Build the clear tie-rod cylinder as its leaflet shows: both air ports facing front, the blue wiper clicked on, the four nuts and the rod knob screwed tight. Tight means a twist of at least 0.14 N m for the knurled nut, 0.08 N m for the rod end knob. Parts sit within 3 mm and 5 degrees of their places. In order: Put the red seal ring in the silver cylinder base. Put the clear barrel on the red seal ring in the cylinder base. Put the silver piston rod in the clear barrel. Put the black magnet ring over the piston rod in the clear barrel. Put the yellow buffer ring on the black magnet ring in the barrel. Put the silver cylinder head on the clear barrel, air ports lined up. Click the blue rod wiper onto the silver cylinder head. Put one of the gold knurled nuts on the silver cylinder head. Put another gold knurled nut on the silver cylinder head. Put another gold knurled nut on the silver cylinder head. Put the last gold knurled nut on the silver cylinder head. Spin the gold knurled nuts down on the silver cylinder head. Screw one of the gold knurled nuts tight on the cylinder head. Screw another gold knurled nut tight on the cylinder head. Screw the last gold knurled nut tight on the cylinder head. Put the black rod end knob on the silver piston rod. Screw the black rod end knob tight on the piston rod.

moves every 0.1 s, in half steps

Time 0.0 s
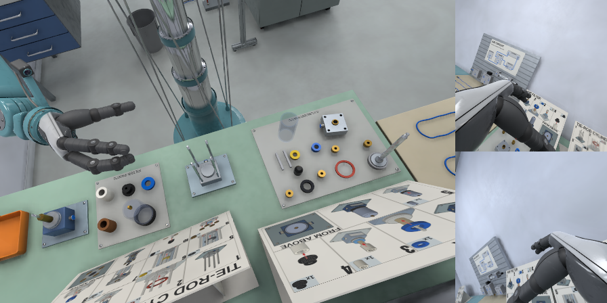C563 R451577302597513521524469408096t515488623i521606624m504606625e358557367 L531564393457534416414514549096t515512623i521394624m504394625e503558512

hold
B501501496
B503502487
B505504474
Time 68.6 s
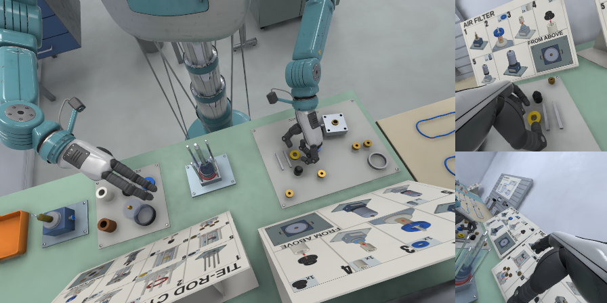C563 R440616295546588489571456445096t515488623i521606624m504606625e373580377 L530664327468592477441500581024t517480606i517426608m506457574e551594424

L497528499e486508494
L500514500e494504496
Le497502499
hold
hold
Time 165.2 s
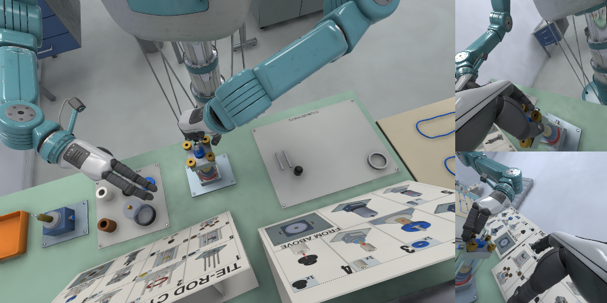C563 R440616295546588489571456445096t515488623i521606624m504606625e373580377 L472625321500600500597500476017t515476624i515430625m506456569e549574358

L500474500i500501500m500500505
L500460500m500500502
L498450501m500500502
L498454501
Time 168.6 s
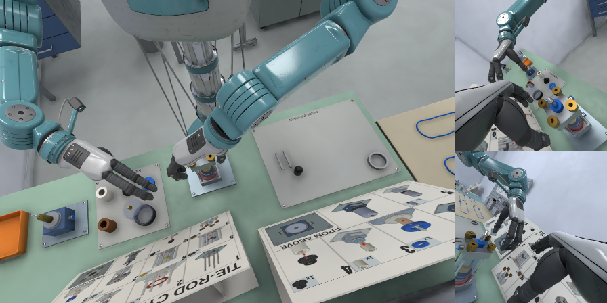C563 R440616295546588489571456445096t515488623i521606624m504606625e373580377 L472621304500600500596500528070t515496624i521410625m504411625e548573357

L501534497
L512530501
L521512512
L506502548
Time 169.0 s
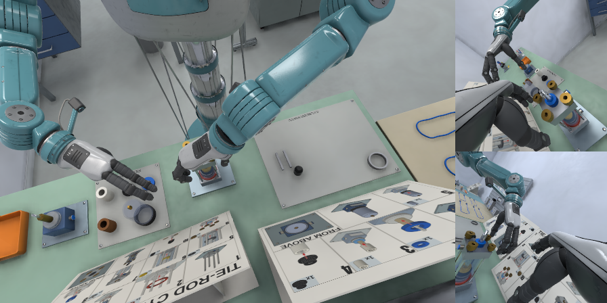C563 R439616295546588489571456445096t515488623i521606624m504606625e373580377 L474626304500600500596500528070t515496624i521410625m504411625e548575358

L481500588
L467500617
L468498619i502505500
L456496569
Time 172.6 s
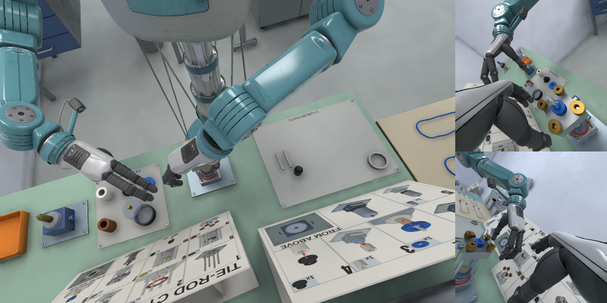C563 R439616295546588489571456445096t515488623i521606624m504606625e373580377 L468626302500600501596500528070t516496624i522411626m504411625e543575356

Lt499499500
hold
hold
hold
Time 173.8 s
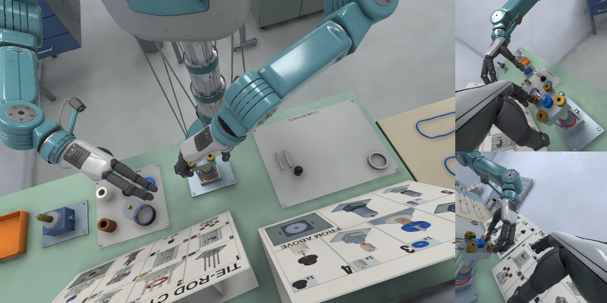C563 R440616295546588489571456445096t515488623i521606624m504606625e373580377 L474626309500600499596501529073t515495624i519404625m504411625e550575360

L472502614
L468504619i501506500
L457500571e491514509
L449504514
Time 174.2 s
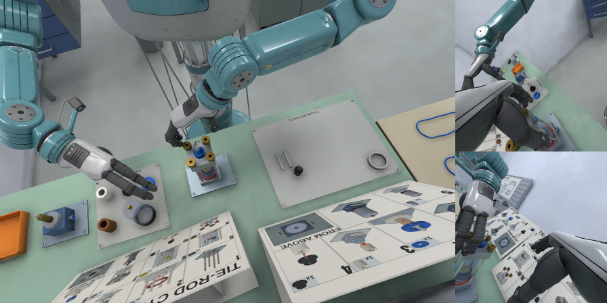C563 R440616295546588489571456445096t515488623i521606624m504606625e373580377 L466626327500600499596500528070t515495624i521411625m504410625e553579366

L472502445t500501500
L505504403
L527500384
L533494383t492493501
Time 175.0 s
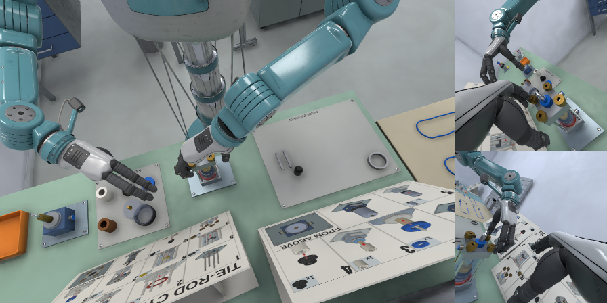C563 R440616295546588489571456445096t515488623i521606624m504606625e373580377 L473626309500600499596501528072t515495625i519405624m504411625e550575360

L470502615i501502501
L464502616i502506501
L453498568
L449502514t501501500
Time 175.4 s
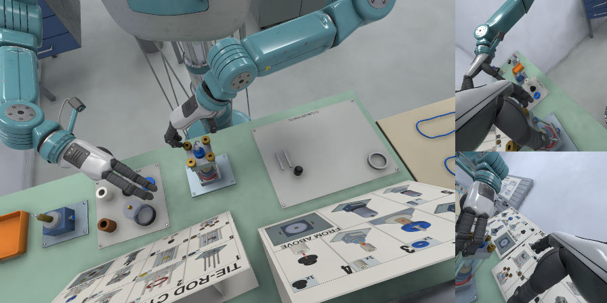C563 R440616295546588489571456445096t515488623i521606624m504606625e373580377 L465627326500600500596500528070t515495624i522411625m504410625e552579366

L475502450
L508502409i499500500
L529496392t499500500
L536492388
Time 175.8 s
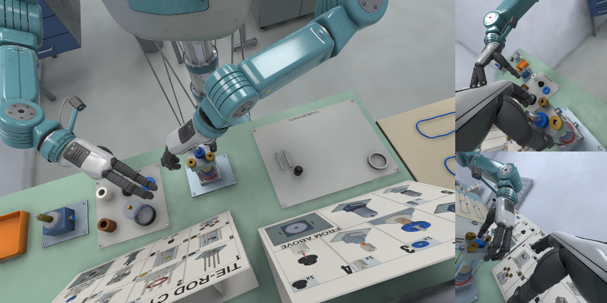C563 R440616295546588489571456445096t515488623i521606624m504606625e373580377 L467627309500600501596500528074t520500624i521411625m504411625e546577359

L543500438t495495500
L549496487t492493500
L527502549t498497500
L494502590
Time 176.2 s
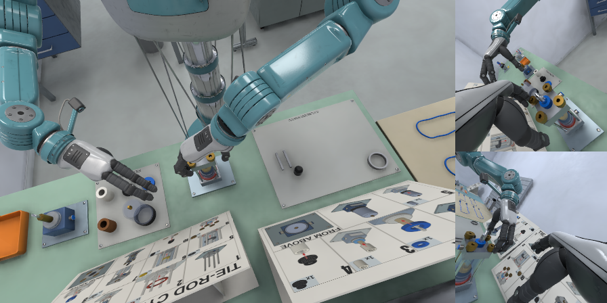C563 R440616295546588489571456445096t515488623i521606624m504606625e373580377 L473626309500600499596501528072t514495624i519405624m504411625e550575360

L471504613t501501500
L466504615
L453498568
L449502514
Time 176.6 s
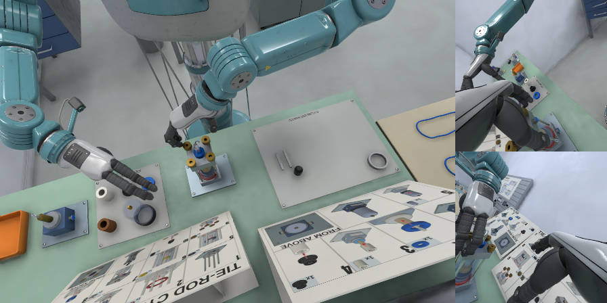C563 R440616295546588489571456445096t515488623i521606624m504606625e373580377 L465627327500600500596500528070t515496624i521410625m504410625e552579366

L473500446i501501500
L508502404
L530500389t499500500
L538496387t491494501
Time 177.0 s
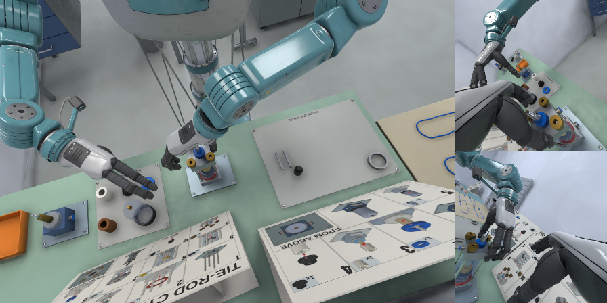C563 R440616295546588489571456445096t515488623i521606624m504606625e373580377 L467627309500600501596500528074t521500624i521411625m504411625e546577359

L545500437t494495500
L552494487
L528502551
L495504592t500499500
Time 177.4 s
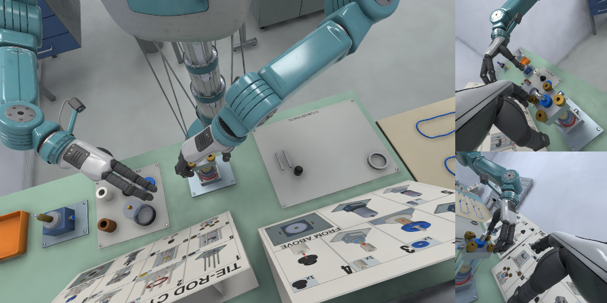C563 R440616295546588489571456445096t515488623i521606624m504606625e373580377 L473626309500600499596501528073t514495624i519404624m504411625e550575360

L470504615t501500500
L464502616i501506501
L452498569
L449502514
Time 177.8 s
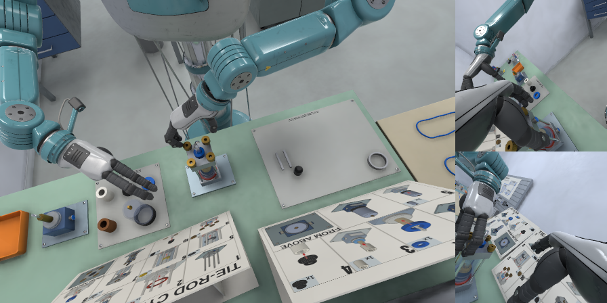C563 R440616295546588489571456445096t515488623i521606624m504606625e373580377 L465627326500600500596500528070t515495624i521411625m504410625e552579366

L473500446i500501500
L508498404
L528496386
L529492378t491494501i500499500
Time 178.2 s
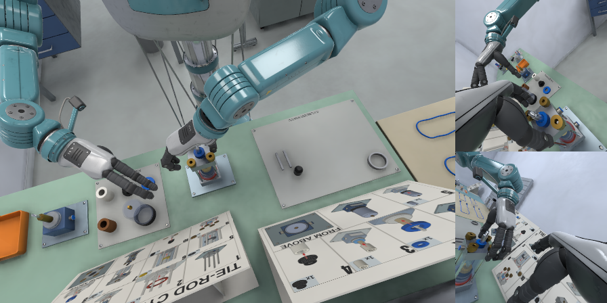C563 R440616295546588489571456445096t515488623i521606624m504606625e373580377 L467627309500600501596499528074t522500624i521411625m504411625e546577359

L513500427t494496500
L502494463t488492501
hold
Lt499499500
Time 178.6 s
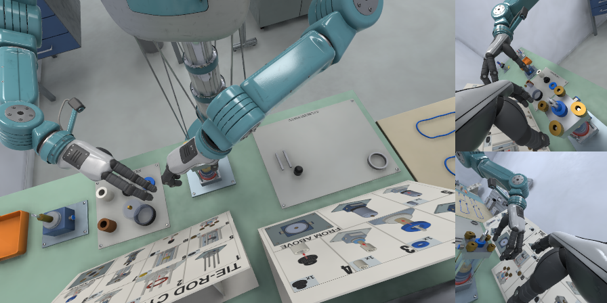C563 R439616295546588489571456445096t515488623i521606624m504606625e373580377 L468626302500600500596500528069t514495625i521411625m504411625e542575355

hold
Lt501501500
L504502500
L529500508
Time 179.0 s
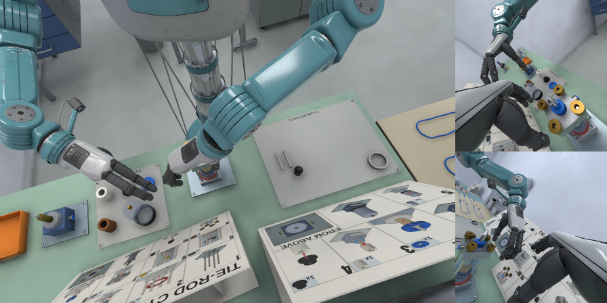C563 R439616295546588489571456445096t515488623i521606624m504606625e373580377 L469627302500600500596500528070t515496624i521411625m504411625e543575356

L547500523
L528500555
L491500589
L470502614
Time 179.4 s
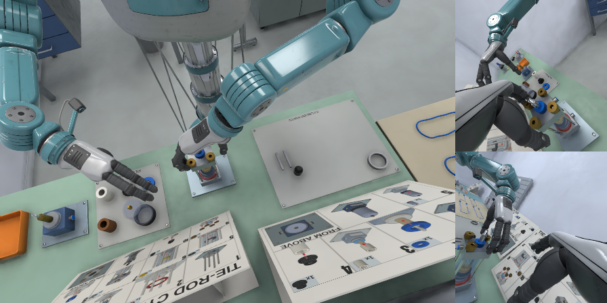C563 R440616295546588489571456445096t515488623i521606624m504606625e373580377 L471626314500600499596500528074t515496624i520408625m502405625e551576362

L467502617i502506501
L454498570
L445502516
L468500449i500501500
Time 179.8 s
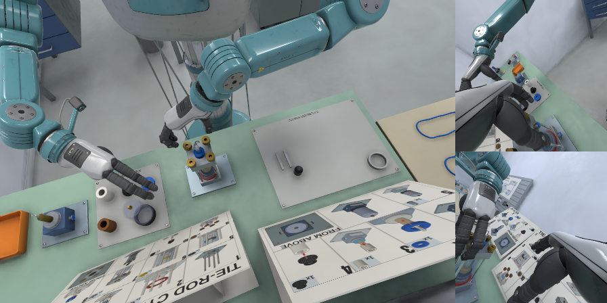C563 R440616295546588489571456445096t515488623i521606624m504606625e373580377 L462627325500600500596500528070t515496624i522411626m504411625e550580365

L503502407
L528500390
L541496381t490495501
L546498430t490492501
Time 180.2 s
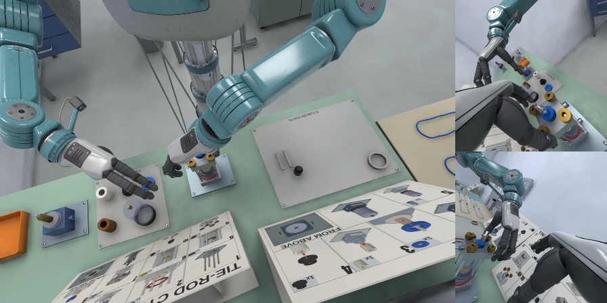C563 R440616295546588489571456445096t515488623i521606624m504606625e373580377 L469627305500600501596500528076t522502624i521411626m504411625e544576358

L552496483t491492501
L528500551t495496500
L495498592t499499500
L474502614i501502500
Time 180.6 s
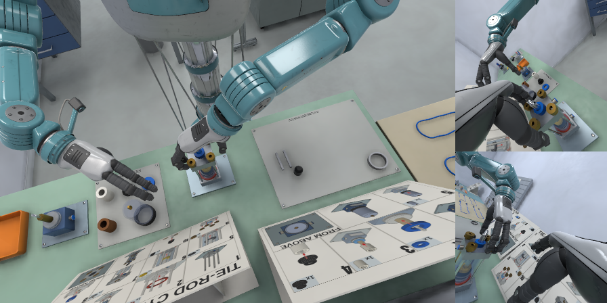C563 R440616295546588489571456445096t515488623i521606624m504606625e373580377 L471626315500600500596500528073t515495625i521409625m503406625e551576362

L470504614i501504500
L456502569
L449502514t501501500
L472502445
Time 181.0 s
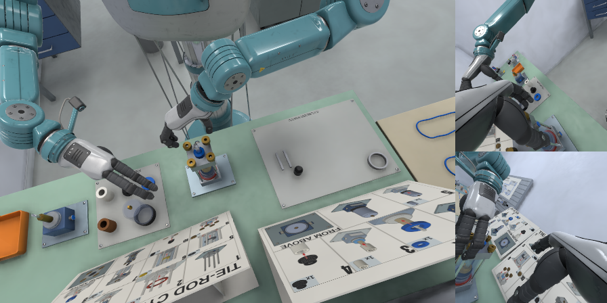C563 R440616295546588489571456445096t515488623i521606624m504606625e373580377 L463627325500600500596500528070t515496625i522411625m504411625e550580365

L506504401
L530502385
L536494384t488491500
L545498437t495495500
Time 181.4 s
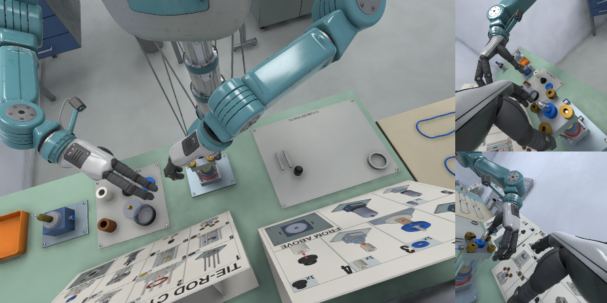C563 R440616295546588489571456445096t515488623i521606624m504606625e373580377 L469627303500600500596500528074t518500624i522411625m504411625e544576357

L550494488t492491500
L530502552t498498500
L496502591
L475504615t501501500
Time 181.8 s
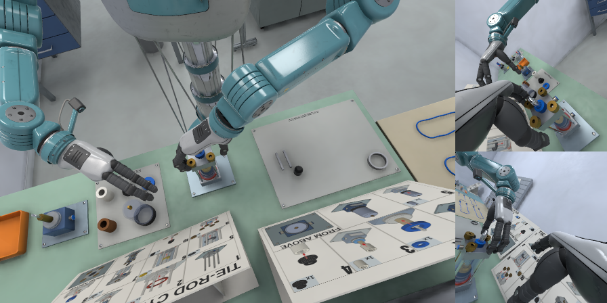C563 R440616295546588489571456445096t515488623i521606624m504606625e373580377 L472627314500600499596501529074t514495624i521408625m502404625e551576362

L469504621i501508501
L453498572i500502500
L446502518i502507501
L470500448i500501500
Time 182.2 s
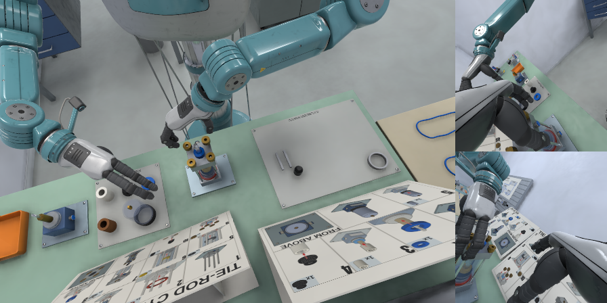C563 R440616295546588489571456445096t515488623i521606624m504606625e373580377 L463627325500600500596500528070t515495624i521411625m504410625e550580365

L504502404
L526500386i500499500
L530496382t491494501
L516500429t495496500
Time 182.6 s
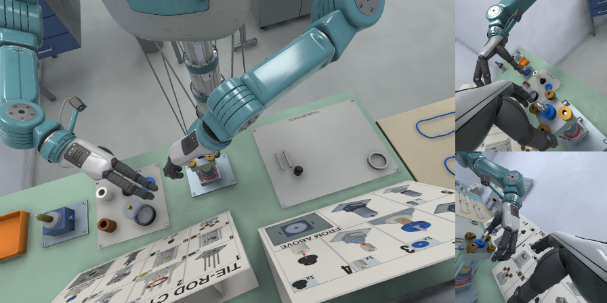C563 R440616295546588489571456445096t515488623i521606624m504606625e373580377 L468627304500600501596499528076t522502624i521411625m504411625e544577358

L503494465t488492500
Lt495496500
Lt499499500
hold
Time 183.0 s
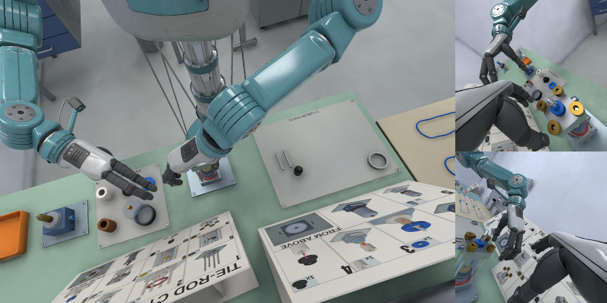C563 R440616295546588489571456445096t515488623i521606624m504606625e373580377 L468627302500600500596500528069t514495624i521411625m504411625e542576356

L502502499
L504502500
L527500509
L545498522
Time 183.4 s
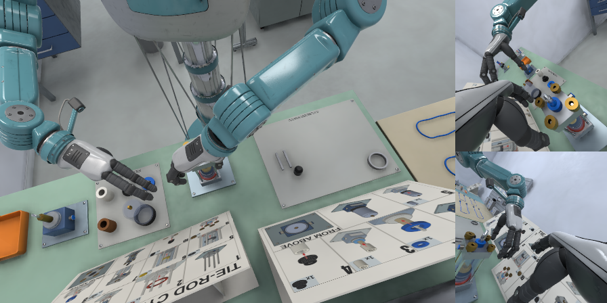C563 R439616295546588489571456445096t515488623i521606624m504606625e373580377 L471627303500600500596500528069t514495624i521411625m504411625e544576357

L526496556
L494498590
L472502614
L469506616i501505501
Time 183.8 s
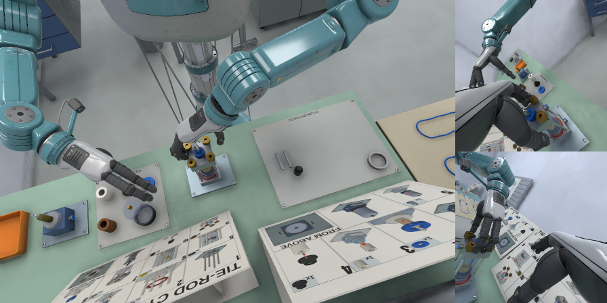C563 R439616295546588489571456445096t515488623i521606624m504606625e373580377 L470626320500600499596500529073t515495624i519405624m504409625e553578364

L455502567
L449504514
L473500446
L508502404
